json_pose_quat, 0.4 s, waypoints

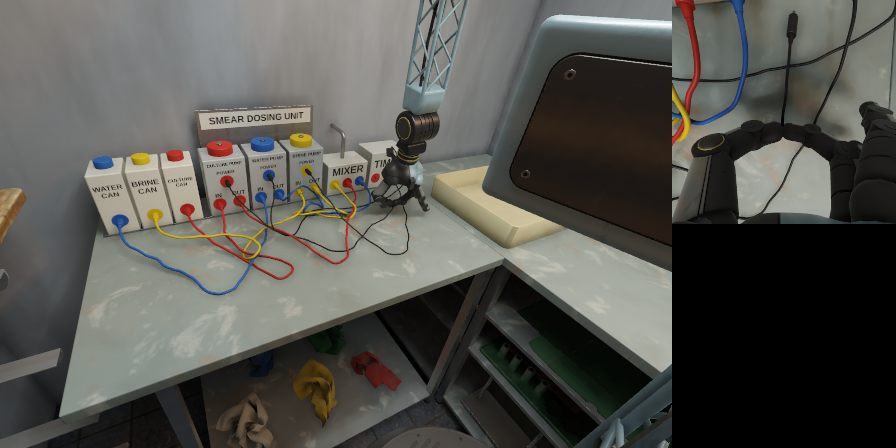R 607 -338 836, 19 -13 -97, -44 -90 4, 0, tips 0 -13 158, 30 105 171, 0 7 160, -30 106 172. Camera 119 391 1332, 59 -58 -56, -67 -74 7
{"arm": {"position": [0.607, -0.338, 0.836], "rotation": [0.044, 0.968, -0.223, 0.107], "gripper": 0.000, "thumb": [0.000, -0.013, 0.158], "index": [0.030, 0.105, 0.171], "middle": [0.000, 0.007, 0.160], "ring": [-0.030, 0.106, 0.172]}}

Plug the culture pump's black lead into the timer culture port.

{"arm": {"position": [0.572, -0.307, 0.858], "rotation": [0.080, 0.948, -0.280, 0.130], "thumb": [0.000, -0.009, 0.155], "index": [0.030, 0.095, 0.176], "middle": [0.000, 0.000, 0.156], "ring": [-0.030, 0.108, 0.170]}}
